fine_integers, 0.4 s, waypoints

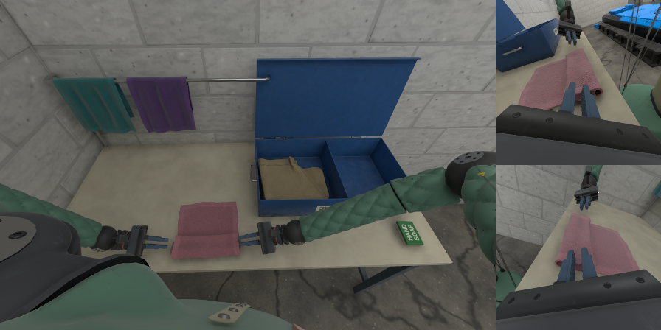R 414 157 61, -36 89 -30, 75 46 48, 13. L 303 431 60, 36 -89 -29, -86 -19 -48, 13. Base. Head 20 49. Camera 134 34 859, 61 22 -76, 34 -94 0
41406,15718,6103,-6655,-19364,-11387,1278,30312,43136,5963,14757,-16997,15768,1266,0,0,0,3506,8511

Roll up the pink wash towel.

40699,17210,6005,-8190,-18829,-10259,6520,30857,41680,5830,15940,-15696,14718,5393,20,11,-1,3501,8509
